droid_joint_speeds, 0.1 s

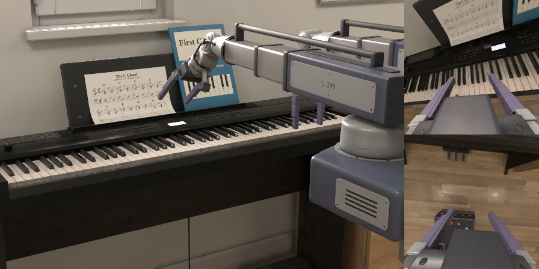R joints -1 92 92 0 -90 1, 635 -162 832, 0 0 -100, 0 -100 0, 80. L joints -6 118 148 -19 -50 7, 873 149 899, 67 18 -72, -1 -97 -25, 80. Torso joints 581. Camera -781 1045 1327, 82 -49 -28, -51 -86 0

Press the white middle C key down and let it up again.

[-0.01, -0.002, -0.002, 0.00, 0.00, 0.01, 0.00, 0.00, -0.002, -0.001, 0.00, 0.00, 0.00, 0.00, -0.102]
